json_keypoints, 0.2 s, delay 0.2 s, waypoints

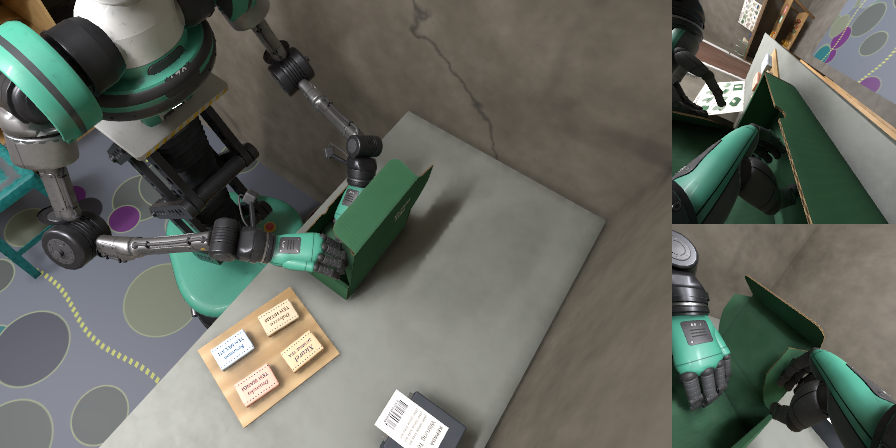R 539 -62 942, 46 32 -83, 69 46 56, 24, tips 15 26 125, 21 65 125, 4 65 125, -13 66 121, -28 68 109. L 510 71 817, 39 -2 -92, -5 100 -4, 46, tips 13 -20 123, 19 -82 125, 4 -80 125, -12 -81 121, -27 -83 109. Base. Camera 754 -344 1755, -28 38 -88, 80 61 1
{"right": {"points": [483.8, -99.8, 1041.4, 523.6, -71.9, 929.5, 553.8, -51.6, 953.8], "thumb": [15.4, 26.2, 124.7], "index": [20.7, 64.6, 125.2], "middle": [3.8, 65.4, 125.4], "ring": [-12.7, 65.8, 121.5], "little": [-27.9, 68.1, 109.1]}, "left": {"points": [463.9, 72.7, 927.5, 508.6, 103.9, 815.6, 512.0, 37.7, 818.2], "thumb": [12.6, -19.9, 122.9], "index": [18.6, -82.3, 124.7], "middle": [4.0, -80.1, 125.4], "ring": [-12.3, -80.5, 121.3], "little": [-27.2, -82.7, 109.2]}, "base": [0.0, 0.0, 0.000]}

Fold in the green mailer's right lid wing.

{"right": {"points": [489.7, -89.6, 1039.6, 527.2, -63.3, 926.1, 560.5, -40.6, 952.6], "thumb": [15.4, 25.9, 124.7], "index": [21.7, 69.6, 126.2], "middle": [4.8, 70.5, 125.9], "ring": [-12.7, 68.5, 121.5], "little": [-27.9, 70.3, 109.1]}, "left": {"points": [466.0, 74.5, 911.7, 509.2, 111.0, 800.1, 513.0, 39.9, 801.0], "thumb": [14.9, -14.8, 123.9], "index": [20.6, -81.6, 125.5], "middle": [4.0, -80.3, 125.5], "ring": [-12.3, -80.7, 121.3], "little": [-27.2, -82.9, 109.2]}, "base": [-0.1, 0.1, 0.000]}
